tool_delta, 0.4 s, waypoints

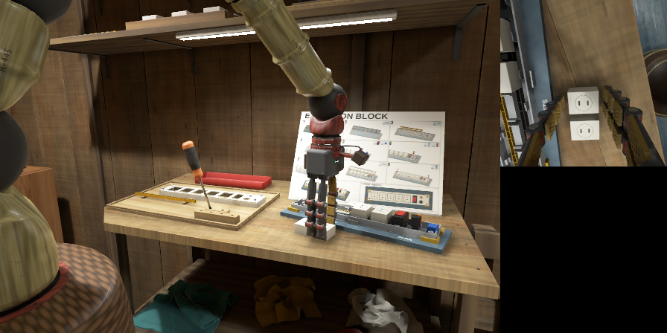R 164 299 736, 0 100 0, -63 0 -78, 60. Base. Camera 1130, 0 21 98, 100 2 0

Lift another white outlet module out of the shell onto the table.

R507484461500500500499 B500500500
